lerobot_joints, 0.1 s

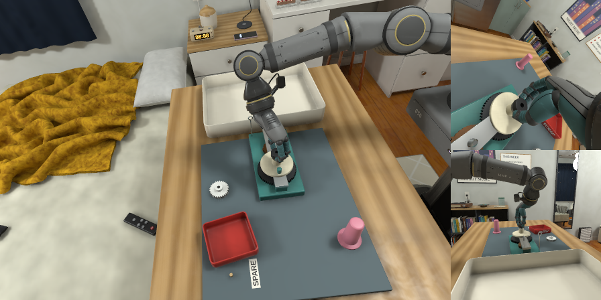R joints 14 72 32 32 5 91 -108, 582 52 111, 0 0 -100, -30 95 0, 24, tips 14 21 105, 20 57 105, 5 57 105. Torso joints 545. Base. Camera 669 484 634, 6 -66 -75, -99 7 -14
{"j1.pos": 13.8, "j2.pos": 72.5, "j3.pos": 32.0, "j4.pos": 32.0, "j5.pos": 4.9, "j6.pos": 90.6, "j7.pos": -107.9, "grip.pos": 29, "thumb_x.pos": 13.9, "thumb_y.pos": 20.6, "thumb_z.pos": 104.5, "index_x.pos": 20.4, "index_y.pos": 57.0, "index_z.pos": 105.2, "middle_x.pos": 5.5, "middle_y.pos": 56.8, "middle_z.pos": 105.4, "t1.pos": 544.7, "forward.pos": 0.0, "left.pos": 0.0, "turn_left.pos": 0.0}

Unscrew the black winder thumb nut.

{"j1.pos": 20.9, "j2.pos": 61.9, "j3.pos": 32.3, "j4.pos": 53.5, "j5.pos": 9.3, "j6.pos": 72.7, "j7.pos": -98.5, "grip.pos": 33, "thumb_x.pos": 13.9, "thumb_y.pos": 18.6, "thumb_z.pos": 104.5, "index_x.pos": 20.4, "index_y.pos": 59.0, "index_z.pos": 105.2, "middle_x.pos": 5.5, "middle_y.pos": 58.8, "middle_z.pos": 105.4, "t1.pos": 544.8, "forward.pos": 0.1, "left.pos": 0.2, "turn_left.pos": 0.0}
